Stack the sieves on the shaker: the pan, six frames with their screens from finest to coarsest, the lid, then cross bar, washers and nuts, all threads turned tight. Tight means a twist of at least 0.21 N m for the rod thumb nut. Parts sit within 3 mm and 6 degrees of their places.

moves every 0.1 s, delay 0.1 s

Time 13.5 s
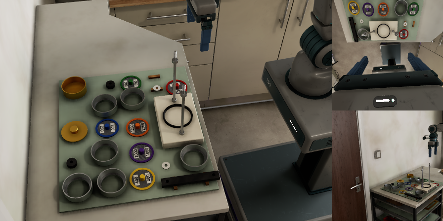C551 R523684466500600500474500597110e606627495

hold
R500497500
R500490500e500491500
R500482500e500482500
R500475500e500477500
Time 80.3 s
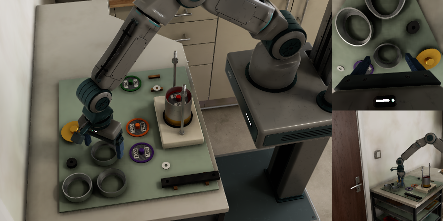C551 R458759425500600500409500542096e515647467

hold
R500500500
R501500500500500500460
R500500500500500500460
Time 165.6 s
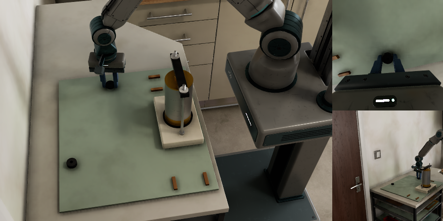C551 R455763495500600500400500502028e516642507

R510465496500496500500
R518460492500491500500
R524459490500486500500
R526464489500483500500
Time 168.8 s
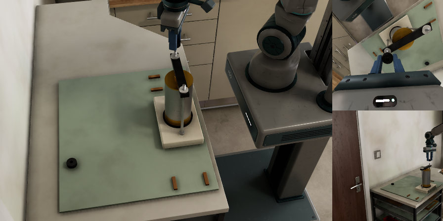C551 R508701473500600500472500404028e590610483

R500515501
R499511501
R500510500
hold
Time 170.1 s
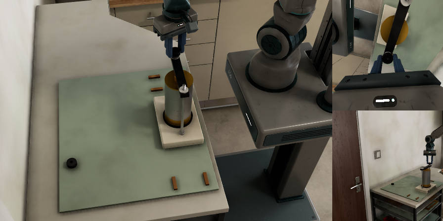C551 R509707473500600500406500466028e588610482

R500502500500559500500e500501492
R500502500500559500500
R500502500500559500500
R500502500500558500500e501502487
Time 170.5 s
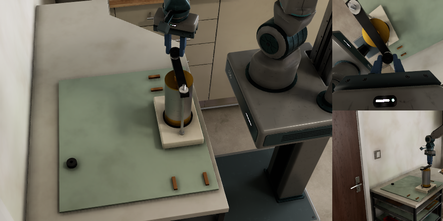C551 R509707473500600500412500547028e588610479

R500502500500558500500
R500502500501559500500e501504480
R500502500501559500500
R500502500501559500500e501507468
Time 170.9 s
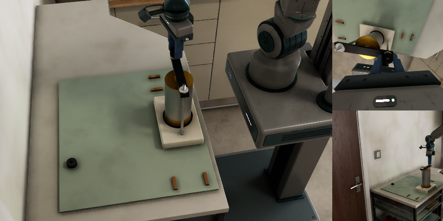C551 R509707473500600500476500597028e589612471

R500503500501559500500
R500503500501558500500e498515456
R500503500501558500500
R500503500501559500500e494523450
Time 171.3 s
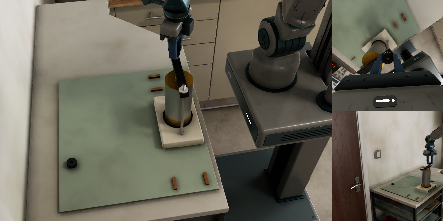C551 R509707473500600500556500583028e589617454

R500503500501559500500
R500503500501559500500e489530451
R500503501501558500500
R500503501501558499500e484534457
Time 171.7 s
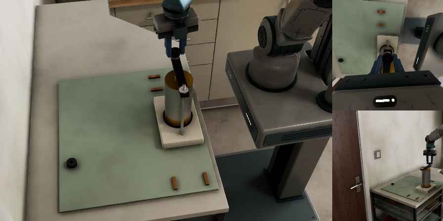C551 R509707473499600499597501524028e587625440

R500503501501559499500
R500504501501559499500e480538462
R500504501501559499500e479539466
R500504501501559499500e478540470
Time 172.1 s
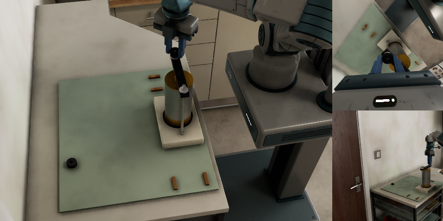C551 R509707473499600500583500444028e581639423

R500504501501558499500e477540474
R500504501501554499513e477537478
R500504500500535499500e484525486
R500504500500514500500e493511495
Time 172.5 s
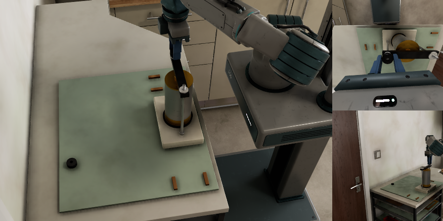C551 R509707473500600500519500402041e573654413

R500500500500503500500
hold
hold
hold
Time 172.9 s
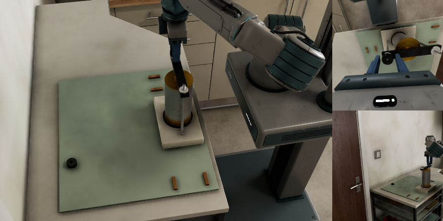C551 R509707473500600500513500401041e571657411

hold
R500500501500492500500
R500500501500484500500
R500500500500481500500
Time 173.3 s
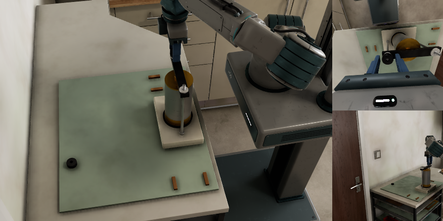C551 R508707473500600500524500403041e572655412

R500500500500481500500
R500500500500481500500e507489506
R500500501500478500500
R501500500500465500500
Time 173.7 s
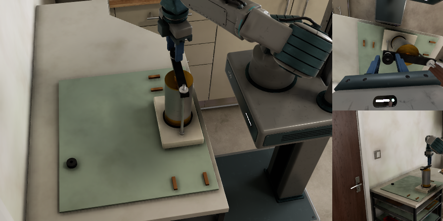C551 R508708473500600500551500414041e575649415

R501500500500451500500e517470521
R501500500499444500500
R500500500499443500500
R500499500500443500500e517467535
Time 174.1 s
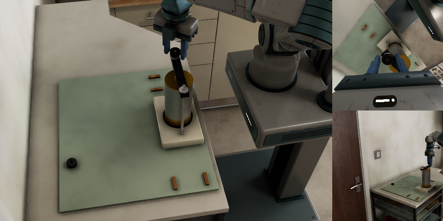C551 R509708473500600500596500473041e583635427

R500499501500443500500
R500499500500442500500e513471540
R500500500499442500500
R500500500499443500500e509475544
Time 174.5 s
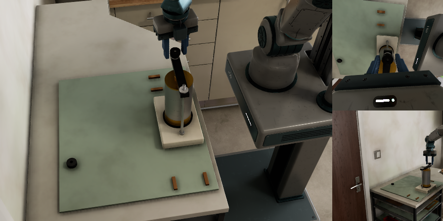C551 R509708473500600500584500554041e588622444

R500500500500443500500
R499499500500442500500
R500499500500442500500e502483544
R500499501500443500500
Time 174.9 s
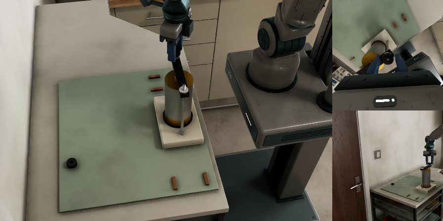C551 R509707473500600500516500599041e589614464

R500500500500443500500e499491532
R500500500500443500500
R500500501500443500500
R501500500500442500500e498497517
